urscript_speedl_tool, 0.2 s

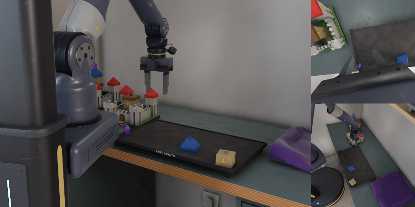R 6 296 1349, 1 100 1, 89 0 -45, 58. Base. Camera 1202, 0 25 97, 100 -1 0

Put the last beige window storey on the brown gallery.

speedl(in_tool([-0.129, 0.199, 0.017, 0.03, -0.03, -0.05]), a=5)
rq_move(120)
set_base([0.000, 0.000, 0.00])
